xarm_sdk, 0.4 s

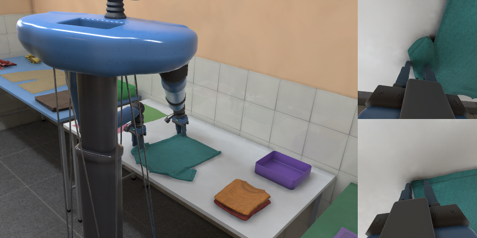R 683 -79 20, 19 -8 -98, -44 -90 -1, 33. L 427 96 21, -1 0 -100, -45 -89 1, 37. Base. Camera -1140 -636 953, 87 28 -40, 32 -94 5
right.set_servo_cartesian([683.4, -79.3, 20.0, -179.5, -12.1, -26.5])
right.set_gripper_position(298)
left.set_servo_cartesian([427.3, 95.6, 20.6, 179.6, 0.3, -26.8])
left.set_gripper_position(336)
base.move(0.0, 0.0, 0.0)

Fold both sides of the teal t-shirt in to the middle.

right.set_servo_cartesian([683.6, -79.3, 18.1, -179.4, -12.1, -26.5])
left.set_servo_cartesian([427.4, 95.6, 18.5, 179.7, 0.3, -26.8])
base.move(0.0, -0.1, 0.0)
